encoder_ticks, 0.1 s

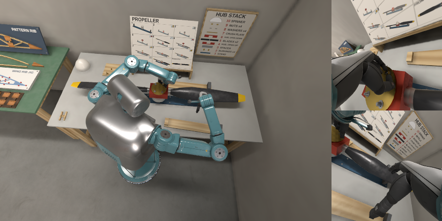R joints 76 69 -38 126 79 -89 35, 451 -289 293, 0 0 -100, 97 26 0, 96, tips 15 -22 118, 21 115 118, 4 117 120. L joints 111 -1 -109 77 88 -107 148, 514 52 171, 0 0 -100, -26 -97 0, 8, tips 18 -30 106, 18 -63 107, 6 -43 74. Torso joints 276. Base. Camera -155 -367 1199, 42 23 -88, 55 -83 4
2914,2836,1611,3483,2944,1031,2451,96,15,-22,118,21,115,118,4,117,120,3312,2034,813,2922,3046,830,3736,8,18,-30,106,18,-63,107,6,-43,74,276,0,0,2048

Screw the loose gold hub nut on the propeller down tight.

2915,2836,1611,3483,2944,1031,2451,96,15,-23,118,21,115,118,4,117,120,3313,2036,814,2927,3044,831,3733,4,17,-34,106,18,-59,107,7,-43,74,276,0,0,2048
